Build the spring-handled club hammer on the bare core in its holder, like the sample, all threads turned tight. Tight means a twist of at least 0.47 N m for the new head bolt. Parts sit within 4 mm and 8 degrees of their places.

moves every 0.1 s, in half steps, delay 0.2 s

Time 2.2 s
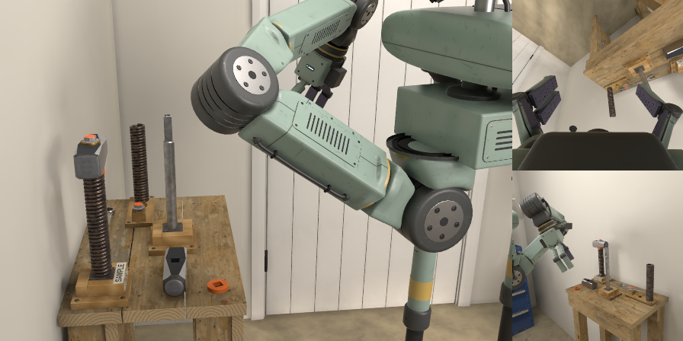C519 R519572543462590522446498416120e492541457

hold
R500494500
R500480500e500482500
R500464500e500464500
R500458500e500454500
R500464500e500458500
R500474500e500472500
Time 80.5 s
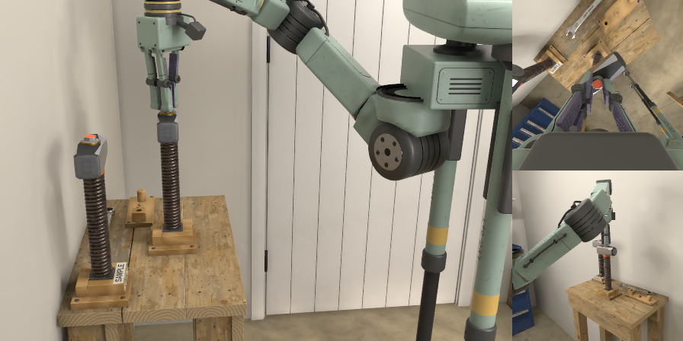C519 R460559524500600500564500577016e521532581

R500500500500610500500e500498500
R500500500500610500500e496504501
R500500500500612500500e500500500
R500500500500612500500e498500498
R500500500500610500500e502496498
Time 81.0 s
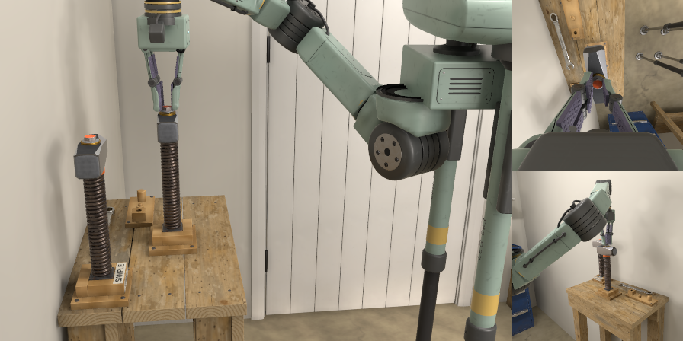C519 R460559524500600500599500487016e521532581

R500500500500612500500e500498498
R500500500500612500500e496506501
R500500500500612500500e496502499
R500500500500610500500e500498498
R500500500500610500500e500498500
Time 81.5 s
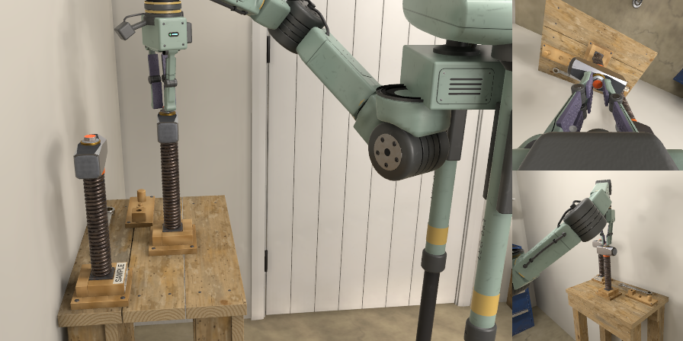C519 R460559524500600500541500409016e521532581

R500500500500612500500e500500500
R500500500500612500500e498502500
R500500500500610500500e498502500
R500500500500612500500e502496500
R500500500500612500500e500500500
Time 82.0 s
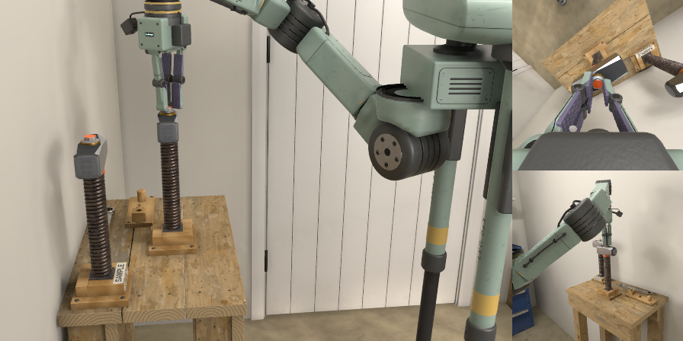C519 R460559524500600500446500416016e521532581

R500500500500612500500e504496499
R500500500500612500500e502498500
R500500500500610500500
R500500500500604500500e515480495
R500500500500568500500
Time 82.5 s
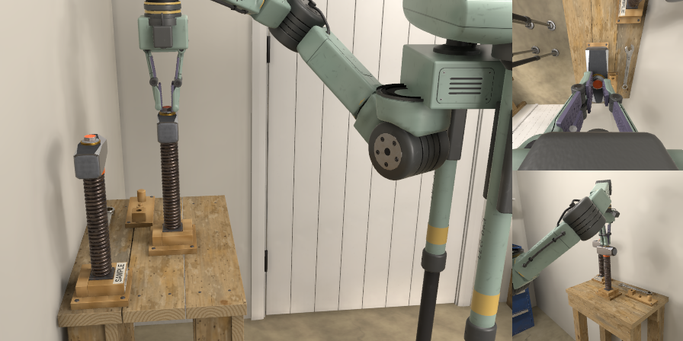C519 R460559524500600500400500500016e522531580

R500500500500526500500
hold
hold
R500500500500500500511
hold
hold
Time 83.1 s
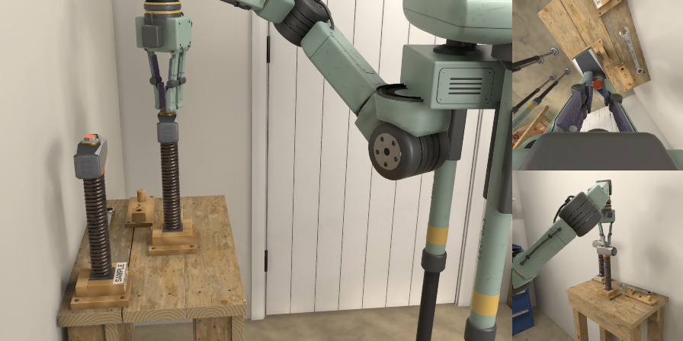C519 R460559524500600500408500539016e524528580

hold
R500500500500492500500
R500500500500454500500
R500500498500412500500e471540508
R500500500500390500500
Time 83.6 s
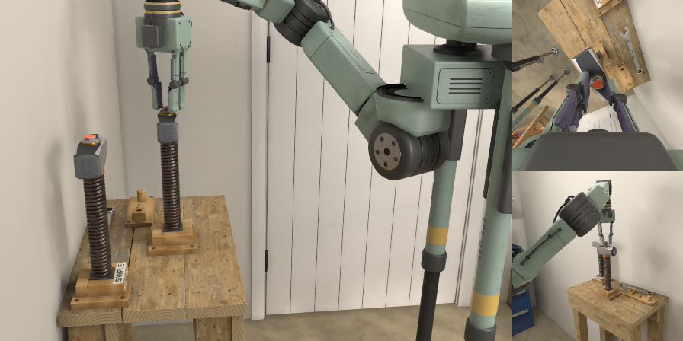C519 R460559524500600500407500538028e524528580

R498500500500386500500
R500500500500384500500
R500500500500384500500e480524500
R500500500500384500500e494508501
R500500500500386500500e500500500
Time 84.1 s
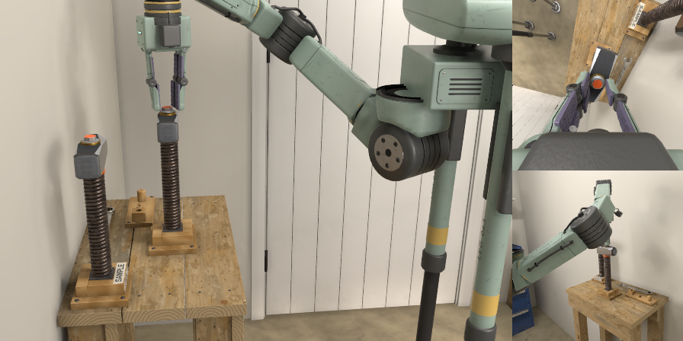C519 R460559524500600500414500449028e516539581

R500500500500384500500e500500500
R500500500500384500500e500500500
R500500500500386500500e500498500
R500500500500384500500e500500500
R500500500500386500500e500500500
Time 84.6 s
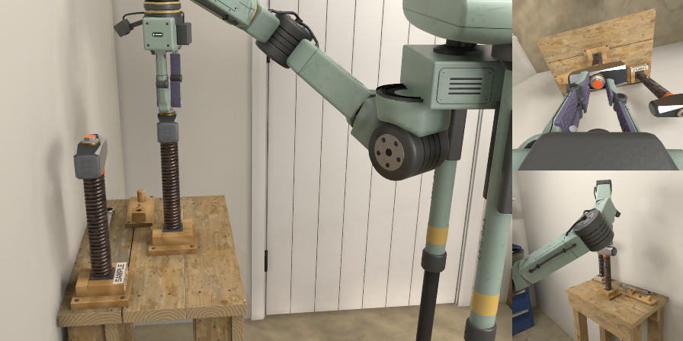C519 R460559524500600500500500400028e515540581

R500500500500384500500e500500500
R500500500500382500500e500500500
R500500500500384500500e500500500
R500500500500384500500e500500500
R500500500500386500500e502500500
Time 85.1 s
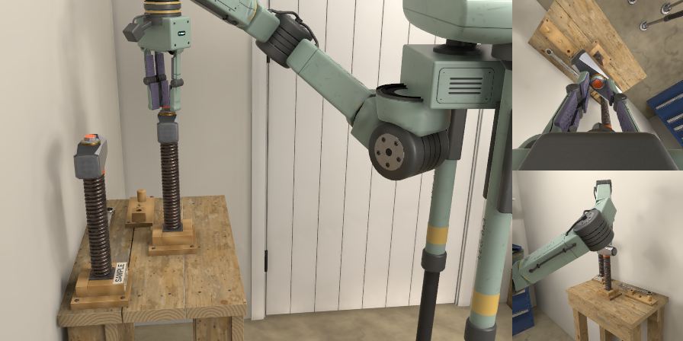C519 R460559524500600500587500450028e515540581

R500500500500384500500e502500500
R500500500500386500500e500500500
R500500500500384500500e500500502
R500500500500386500500e500500502
R500500500500384500500e500500500
